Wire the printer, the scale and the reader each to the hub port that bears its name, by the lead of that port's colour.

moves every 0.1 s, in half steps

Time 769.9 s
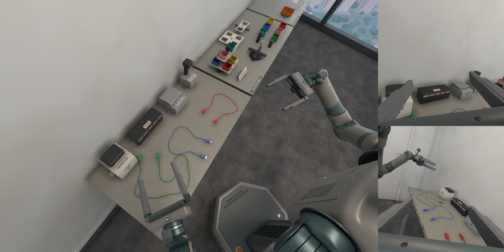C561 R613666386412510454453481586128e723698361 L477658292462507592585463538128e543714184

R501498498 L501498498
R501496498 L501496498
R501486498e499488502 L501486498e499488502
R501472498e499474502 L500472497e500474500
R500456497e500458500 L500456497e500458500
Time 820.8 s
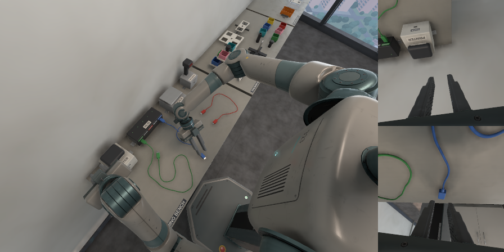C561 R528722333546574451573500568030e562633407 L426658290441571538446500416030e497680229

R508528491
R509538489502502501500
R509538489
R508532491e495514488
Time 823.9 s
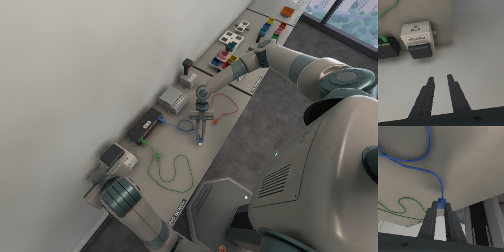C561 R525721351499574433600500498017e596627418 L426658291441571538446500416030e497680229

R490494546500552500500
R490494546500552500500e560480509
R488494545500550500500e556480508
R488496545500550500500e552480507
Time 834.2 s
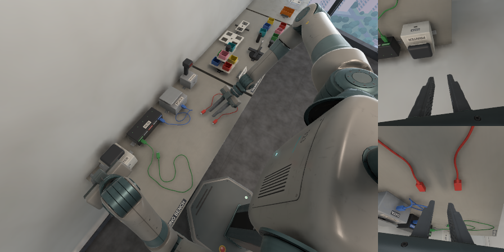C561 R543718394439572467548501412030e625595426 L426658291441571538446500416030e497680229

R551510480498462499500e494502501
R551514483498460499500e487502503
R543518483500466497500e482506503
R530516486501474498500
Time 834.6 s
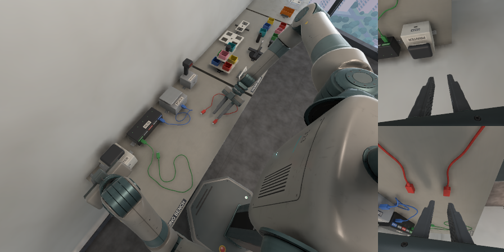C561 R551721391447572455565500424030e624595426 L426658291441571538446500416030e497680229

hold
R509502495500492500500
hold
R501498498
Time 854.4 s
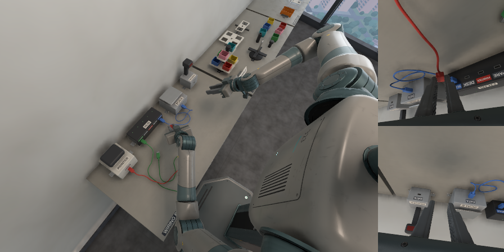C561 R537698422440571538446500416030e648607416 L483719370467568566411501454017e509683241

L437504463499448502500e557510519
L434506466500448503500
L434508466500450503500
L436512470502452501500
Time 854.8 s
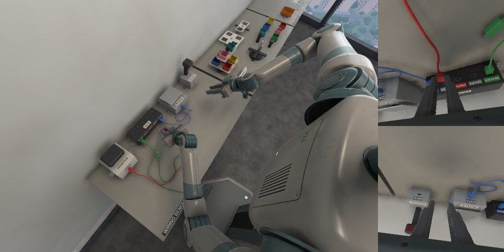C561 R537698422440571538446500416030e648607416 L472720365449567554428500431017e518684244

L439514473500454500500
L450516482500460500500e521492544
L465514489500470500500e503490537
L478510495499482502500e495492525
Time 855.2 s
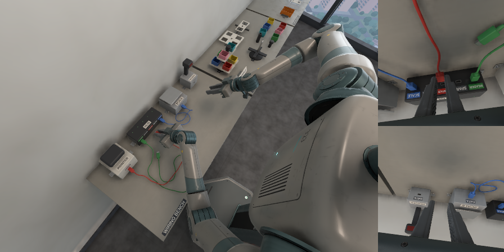C561 R537698422440571538446500416030e648607416 L464723362439567542444500417017e522684250

Le496496515
hold
hold
hold
L496496505
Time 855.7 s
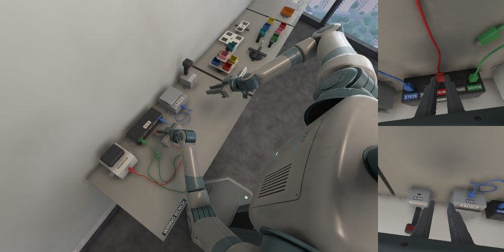C561 R537698421440571538446500416030e648607416 L463723362438567540446500416017e522683252

L491494511501500498500
L484494513
L481496513
L484496510
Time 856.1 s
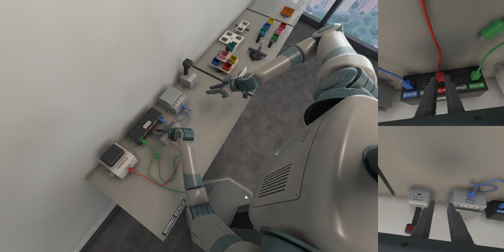C561 R537698422440571538446500416030e648607416 L461723365438568540446500416017e520682254

L485496508
L486498507
L486498507
L482498509502500501500
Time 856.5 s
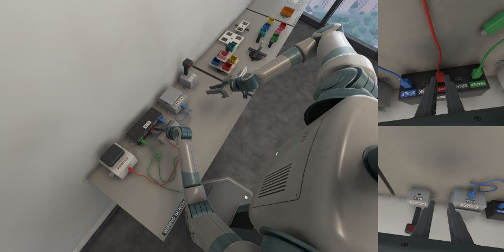C561 R537698421440571538446500416030e648607416 L459723366438568540446500416017e519682256

L480498512502500504500
L474498515503500505500
L473498517505500507500
L474498515
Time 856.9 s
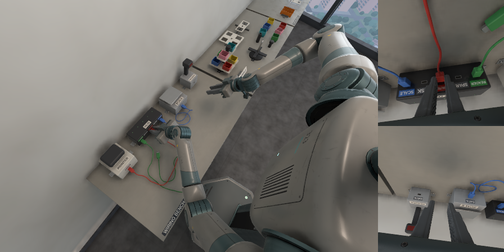C561 R538698421440570538446500416030e648607416 L457723367437567540446500416017e518681257

L480498512
hold
hold
L486498507503500503500
L495498503502500501500
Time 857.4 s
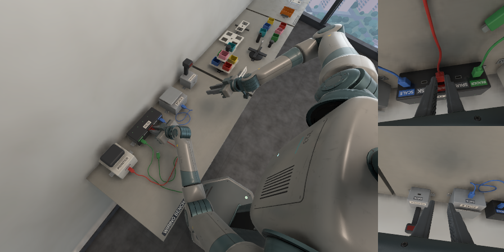C561 R538698421440570538446500416030e648607416 L457723367437567540446500416017e518681257

L500498500
L504498495500500500500
hold
hold
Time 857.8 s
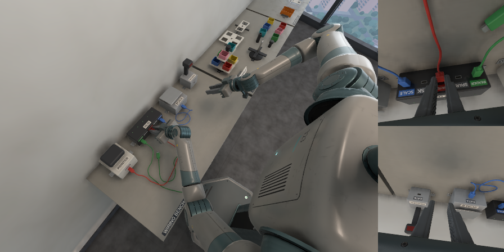C561 R537698422441571538446500416030e647607416 L457723367438567540446500416017e518681257

hold
hold
hold
hold
L505498497501500498513
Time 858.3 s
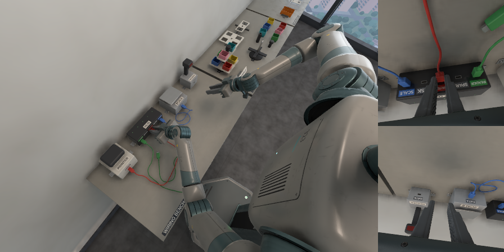C561 R537698422440571538446500416030e648607416 L457723367438567540446500416017e518681257

hold
hold
hold
hold
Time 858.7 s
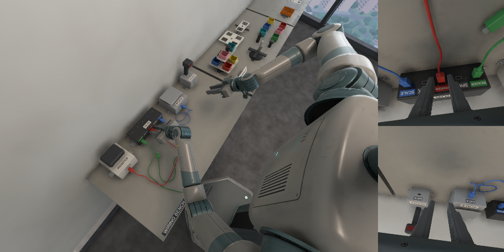C561 R537698421440571538446500416030e648607416 L458723366438567540446500416030e519681256

L498498499
hold
hold
hold
R493496486500502500500 L508484494e494500498
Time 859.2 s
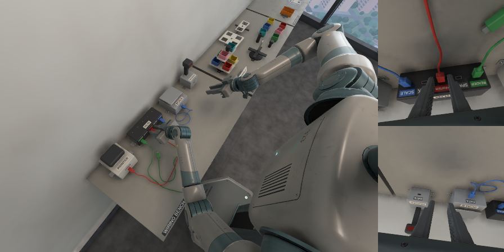C561 R537698422440571538446500416030e648607416 L457723367438567540446500416030e519681256

R485498474500504500500 L513470487
R467500452500508500500 L512454471
R451504433500512500500 L503444453
R436508415500518500500 L486432429
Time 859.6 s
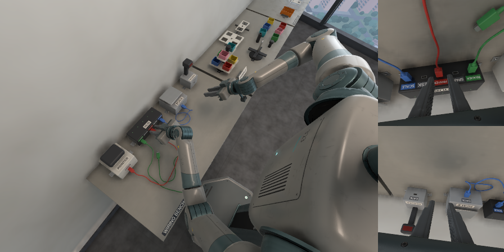C561 R533699416442571540443500418030e644614416 L459717363438567540446501416030e518682253

R426512402500522500500e404632477 L471422410
R421516395502526501500e385646464 L458418397
R422516391502528501500e372648451 L450416391
R422518391502530501500 L446418387
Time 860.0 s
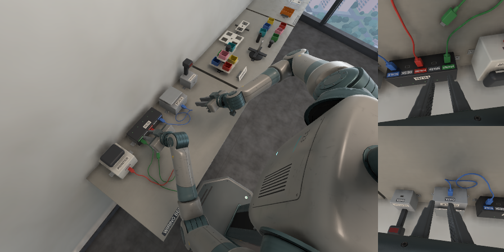C561 R521701400447570548432500426030e627637411 L453704348438567540446501416030e514684242

R422518393500532500500 L444420386497500500500
R422520393500534500500 L441422383e442492429
R422522393500534500500 L440422385498500499500e438488427
R423522392503536500500 L438424383e437484426
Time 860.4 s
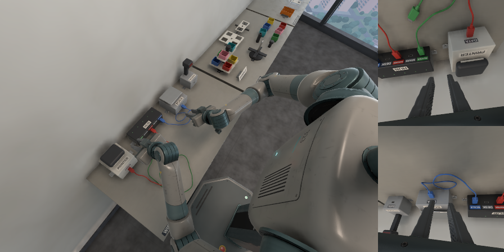C561 R508705383457570556420499440030e604659396 L444692330439568540446500416030e506684229

R423524392503536500500e354584375 L438426383498500499500e439480426
R423524392500534500500e359568372 L438428383e439476426
R422524393500534500500e367552369 L438430383498498499500e441472424
R422526393500532500500e374540367 L438432383
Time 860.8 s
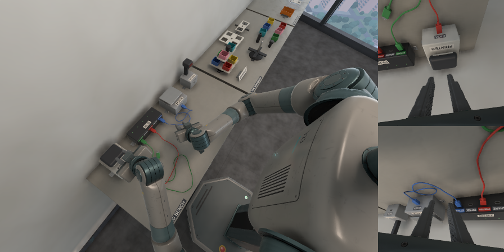C561 R495709366469570564410500457030e581672376 L434680311439569540446500416030e496680217

R422526393502532501500e380528363 L436434384498500499500
R424528395502530501500 L436436384498500499500
R425528393500526500500 L435438381
R427530397500524500500 L437440379
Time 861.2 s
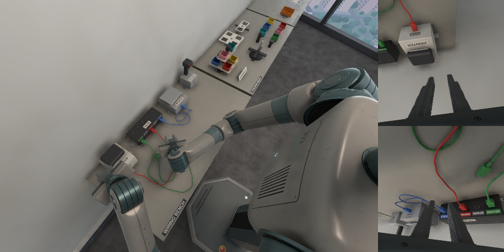C561 R482714349481569569404500474030e562676353 L423670292440570539446501416030e487674202

R430530403499520502500 L437444379498500499500
R440530416499514502500 L438448381
R451528431499508502500 L440454385
R466524451 L447462395
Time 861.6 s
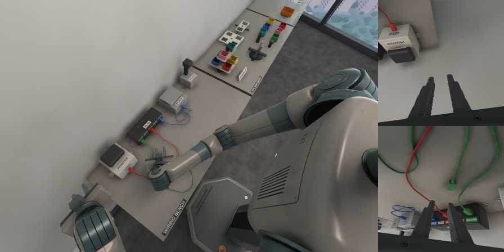C561 R471719334489569571401501484030e549674333 L412662272441570539445501416030e482666186

R480518468 L455470410
R490510484 L465478432
L477486452
L487492471
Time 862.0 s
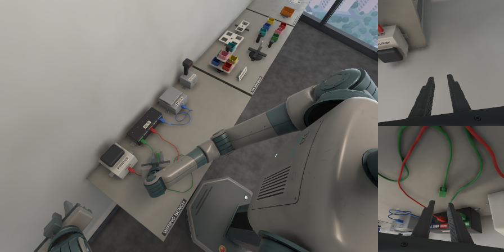C561 R468722330489569571401500484030e547673329 L405658260441570539445501416030e482660175

hold
hold
hold
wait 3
R505500504 L506498505
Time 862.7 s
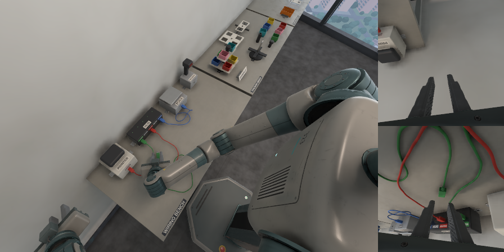C561 R468722330488570571401500484030e547673329 L404658257440570539446500416030e482660174

hold
hold
hold
hold
R503506500
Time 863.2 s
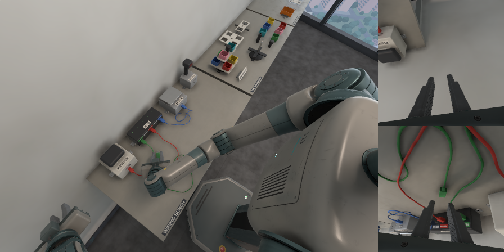C561 R468722330488570571401500484030e547673329 L405658258440570539446500416030e482660174

R502514501e494498501
R502528504e496498499
R499536507
R501536508
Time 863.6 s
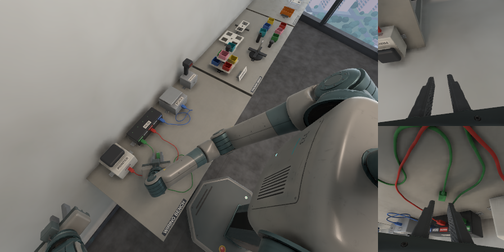C561 R468726331488570571401500484030e547673329 L405658258440570539446500416030e482660174

R502530507
R502520504
hold
hold
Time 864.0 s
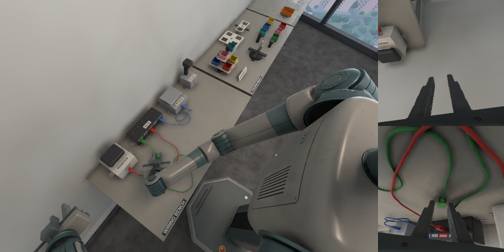C561 R468730332488570571401500484030e548673328 L405658258440570539446500416030e482660174

R502500501
R502498501500498500470
hold
hold
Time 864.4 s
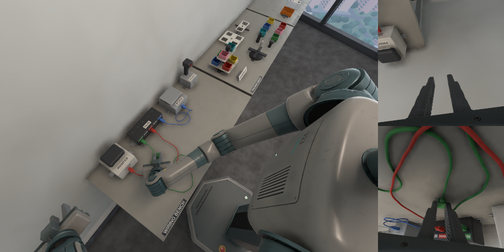C561 R468730332488570571401500483017e548673328 L404658258440570539446500416030e482660174

hold
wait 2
R503488500
R506476502
R516462516
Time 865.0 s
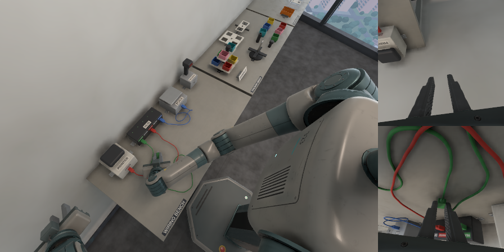C561 R468729332488570571402500483017e548673329 L404658258440570539446500416030e482660174

R529454534500498500500
R546454567500492500500e545514584 L504496501
R561460592500486500500e565514612
R569468615502482501500e583510632
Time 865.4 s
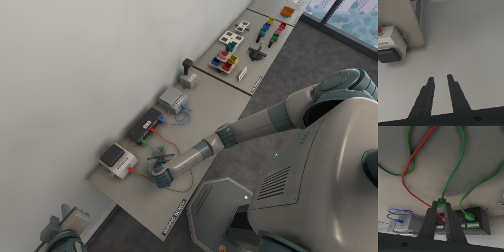C561 R473722340485570570402500479017e554675340 L405658258441570539446500416030e482660174

R573474621502478501500e593502635
R571478624503476500500e602494637
R571482624501472498500e606482638
R570484626501470498500e612470638
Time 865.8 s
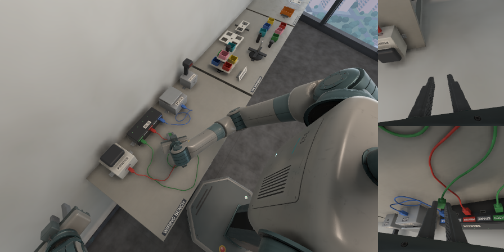C561 R485719360475570567406500466017e571675363 L405658258440570539446500416030e482660174

R570488626500470500500e619458636
R570490626502468501500e623446631
R568492624502468501500e625434625
R568494624500466500500e627420619
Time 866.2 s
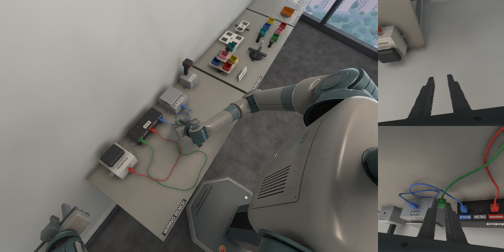C561 R495717380464569562414500450017e591667385 L405658258440570539446500416030e482660174

R568494624500466500500e626408611
R567496626500468500500e624398601
R565498625500468500500e617392590
R564498626500468500500e609390578
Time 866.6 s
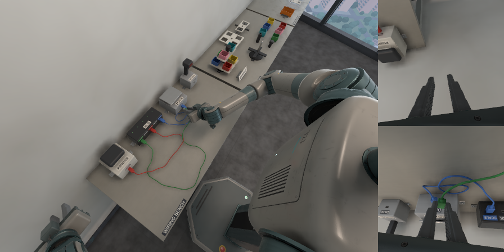C561 R506717401453569555424500435017e612652402 L405658258440570539446500416030e482660174

R564500626500470500500e601390566
R563500628500472500500e593392554
R563502628500474500500e579398543
R561504629500474500500
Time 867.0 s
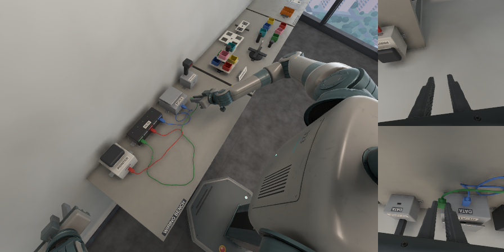C561 R516718422445569546436500423017e627634412 L405658258440570539446500416030e482660174

R560506628500478500500
R555508624500482500500
R549510619
R538514604500494500500
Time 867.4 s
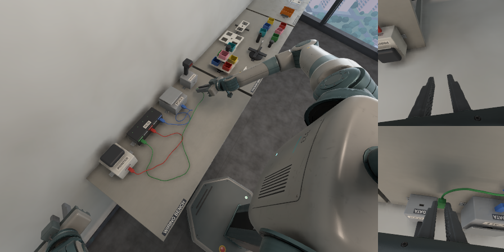C561 R525719443440569540445500417017e635623415 L405658258440570539446500416030e482660174

R528516586
R514516561
R505514538
R499508520
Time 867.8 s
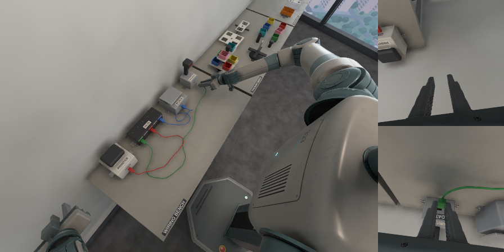C561 R528722455439569539446500416017e635622416 L405658258440570539446500416030e482660174

hold
hold
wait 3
R500498497
R499498494
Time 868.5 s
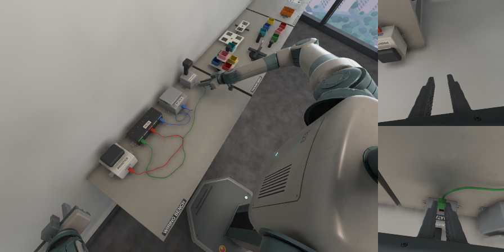C561 R528723456440570539446500416017e634623416 L405658258440570539446500416030e482660174

hold
hold
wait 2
R492498501
R483498502
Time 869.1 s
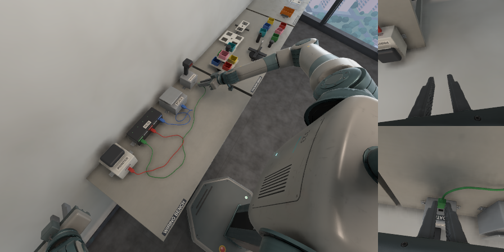C561 R527723456440570539446500416017e634623416 L405658258440570539446500416030e482660174

R478498505
R479498506
R485498508
R487498510e481496507
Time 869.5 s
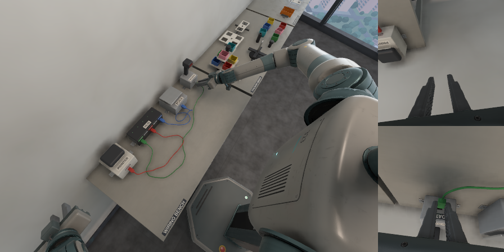C561 R524723457440570539446500416017e631624416 L405658258440570539446500416030e482660174

R488498508
R486498507
R484498510502500501500
R481498510
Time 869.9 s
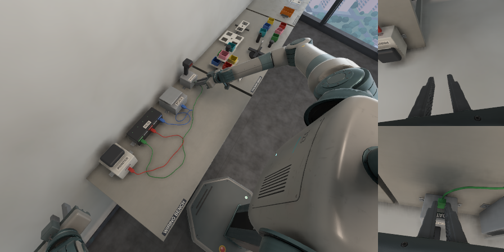C561 R522723458440570539446500416017e628624417 L405658258440570539446500416030e482660174

R477498515503498505500
R473498517
R474498515503500505500
R477498515
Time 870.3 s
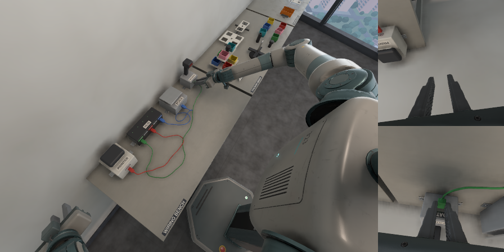C561 R520723459439569539446500416017e627625417 L405657258440570539446500416030e482660174

hold
R484498510503500505500
hold
hold
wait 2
